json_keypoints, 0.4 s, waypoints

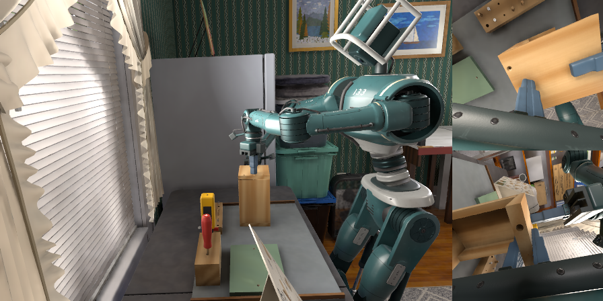R 445 -167 958, 9 100 0, 0 0 100, 15. L 452 -86 977, 1 0 -100, -65 -76 0, 0. Base. Camera 555 1122 1351, 0 -97 -23, -100 1 -4
{"right": {"points": [433.7, -286.9, 957.5, 445.0, -167.5, 940.3, 444.9, -167.5, 974.9]}, "left": {"points": [451.5, -85.7, 1097.0, 445.9, -93.5, 977.0, 458.9, -78.3, 977.1]}, "base": [0.0, 0.0, 0.000]}

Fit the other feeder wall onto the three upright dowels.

{"right": {"points": [435.8, -287.9, 954.2, 446.9, -168.4, 945.1, 446.9, -168.5, 965.1]}, "left": {"points": [453.3, -86.8, 1094.4, 443.1, -100.2, 974.4, 465.8, -73.6, 974.5]}, "base": [-0.1, -0.2, -0.001]}
